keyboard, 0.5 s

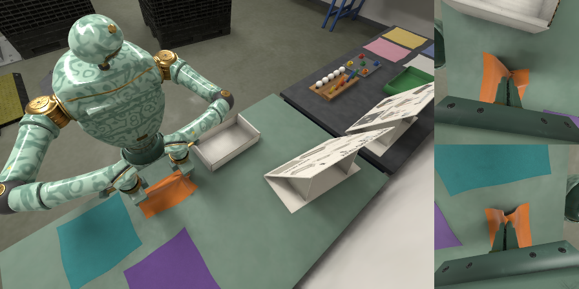R -284 745 263, 0 100 1, -61 0 80, 3. L -133 746 373, 0 100 0, 61 -1 -79, 3. Base. Camera 818, 0 82 57, 100 0 0

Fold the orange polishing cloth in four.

R> a1 r32 s1 x3 L> d1 r34 x2
